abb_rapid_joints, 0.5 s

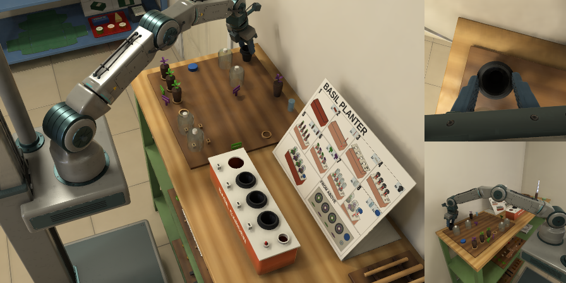R joints -28 64 1 45 -4 52 9, 750 358 71, 32 12 -94, 35 -94 0, 47. Torso joints 524. Base. Camera 113 -1039 1174, 23 65 -73, 94 -35 -1
MoveAbsJ [-27.7,63.9,1.0,44.8,-4.0,51.7,9.2], vmax, fine, tool0;
g_MoveTo 46.5;
Set_torso [524.0];
Set_base [0.0,0.0,0.0];

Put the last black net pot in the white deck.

MoveAbsJ [-24.7,49.1,0.7,61.8,-3.6,49.4,8.5], vmax, fine, tool0;
g_MoveTo 41.7;
